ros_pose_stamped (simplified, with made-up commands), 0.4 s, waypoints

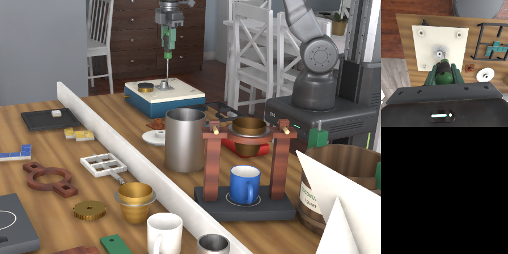R 442 -355 1015, 0 0 -100, -12 99 0, 33. Base. Camera 1314 1323 1403, -47 -81 -34, -87 49 4
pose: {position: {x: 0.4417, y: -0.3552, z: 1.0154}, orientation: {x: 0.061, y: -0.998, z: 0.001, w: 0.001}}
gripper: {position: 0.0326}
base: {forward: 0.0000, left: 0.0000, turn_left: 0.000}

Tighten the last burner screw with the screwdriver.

pose: {position: {x: 0.4431, y: -0.3563, z: 1.0155}, orientation: {x: 0.507, y: -0.862, z: 0.000, w: 0.000}}
gripper: {position: 0.0004}
